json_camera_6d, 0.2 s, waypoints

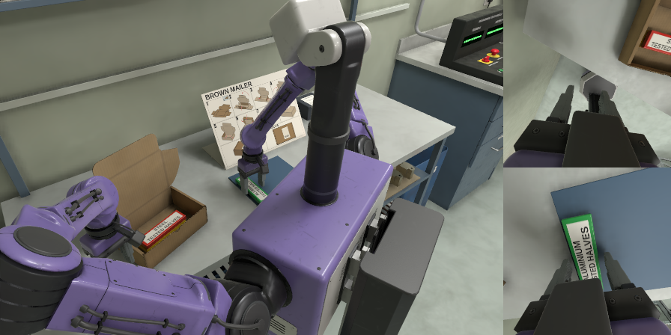R 5 65 1268, 1 80 61, 82 -35 45, 62. L -308 227 822, 1 80 61, 57 -50 65, 49. Base. Camera 856, -1 -79 -61
{"right": {"position": [0.005, 0.065, 1.268], "rotation": [-0.575, -0.493, 0.653, 0.818, -0.352, 0.454], "gripper": 0.062}, "left": {"position": [-0.308, 0.227, 0.822], "rotation": [-0.822, -0.339, 0.457, 0.569, -0.502, 0.652], "gripper": 0.049}, "base": [0.000, 0.000, 0.000]}

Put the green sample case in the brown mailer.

{"right": {"position": [0.005, 0.073, 1.273], "rotation": [-0.575, -0.496, 0.651, 0.818, -0.350, 0.456], "gripper": 0.062}, "left": {"position": [-0.308, 0.227, 0.822], "rotation": [-0.823, -0.339, 0.457, 0.569, -0.502, 0.651], "gripper": 0.049}, "base": [0.000, 0.000, 0.000]}
